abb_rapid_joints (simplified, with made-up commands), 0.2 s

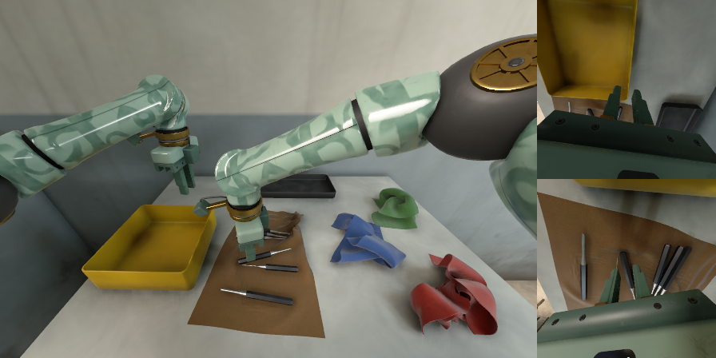R joints 138 -6 -126 86 151 -71 163, 497 45 880, 0 -1 -100, 96 27 0, 23. L joints 113 31 -80 74 143 -135 -6, 616 213 980, -1 1 -100, 99 -17 -1, 21. Torso joints 189. Base. Head 0 32. Camera 226 0 1243, 85 0 -52, 0 -100 0
T_ROB_R: MoveAbsJ [138.4,-5.9,-126.4,86.3,150.9,-70.6,163.0], v10, fine, tool0;
T_ROB_R: g_MoveTo 23.0;
T_ROB_L: MoveAbsJ [113.5,31.3,-79.7,73.6,142.6,-134.8,-6.4], v10, fine, tool0;
T_ROB_L: g_MoveTo 20.8;
Set_torso [189.3];
Set_base [0.0,0.0,0.0];
Set_head [0.0,31.6];

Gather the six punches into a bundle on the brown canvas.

T_ROB_R: MoveAbsJ [138.6,-5.0,-126.7,87.2,150.4,-70.2,162.8], v30, fine, tool0;
Set_head [-0.1,31.6];
